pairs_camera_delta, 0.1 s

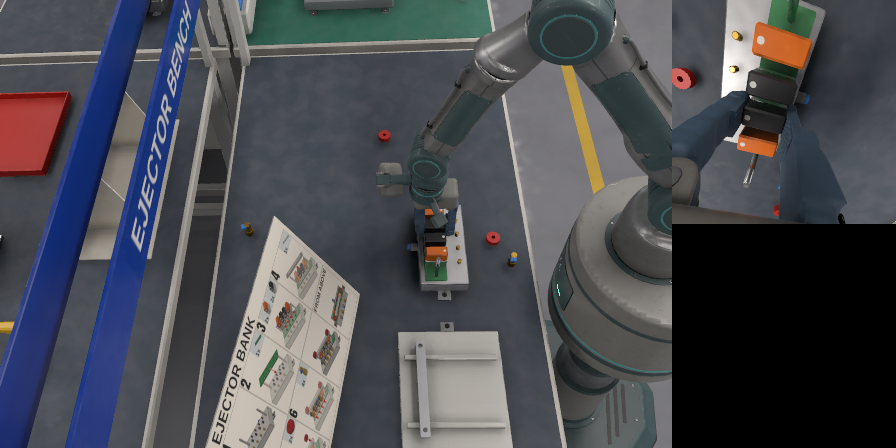R 187 10 1383, 6 55 83, -100 1 7, 43. Base. Camera 1227, -6 -56 -83

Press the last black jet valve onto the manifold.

position x=-1 y=-1 z=-1 rotation rx=-0.1 ry=-0.3 rz=+0.1 grip=-10 | base forward=+0 left=+0 turn_left=+0.0
